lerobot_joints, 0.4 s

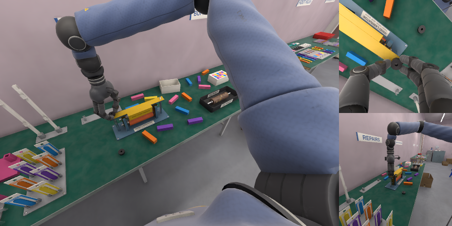R joints 113 15 -105 108 -74 18 50, 664 73 915, 0 1 -100, -69 73 0, 20, tips 0 -22 176, 15 19 177, -15 21 178. Torso joints 552. Base. Camera 131 -34 1371, 66 -26 -71, -36 -93 0
{"j1.pos": 113.2, "j2.pos": 14.6, "j3.pos": -105.0, "j4.pos": 108.5, "j5.pos": -74.1, "j6.pos": 18.2, "j7.pos": 50.2, "grip.pos": 13, "thumb_x.pos": 0.0, "thumb_y.pos": -21.9, "thumb_z.pos": 176.0, "index_x.pos": 15.2, "index_y.pos": 19.5, "index_z.pos": 177.4, "middle_x.pos": -15.2, "middle_y.pos": 20.9, "middle_z.pos": 177.6, "t1.pos": 552.4, "forward.pos": 0.0, "left.pos": 0.0, "turn_left.pos": 0.0}

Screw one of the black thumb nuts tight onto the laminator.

{"j1.pos": 110.6, "j2.pos": 15.0, "j3.pos": -101.9, "j4.pos": 108.1, "j5.pos": -77.4, "j6.pos": 16.4, "j7.pos": 95.2, "grip.pos": 3, "thumb_x.pos": 0.0, "thumb_y.pos": -1.6, "thumb_z.pos": 168.1, "index_x.pos": 15.2, "index_y.pos": 5.7, "index_z.pos": 172.4, "middle_x.pos": -15.2, "middle_y.pos": 5.4, "middle_z.pos": 172.2, "t1.pos": 551.0, "forward.pos": 0.0, "left.pos": 0.0, "turn_left.pos": 0.0}
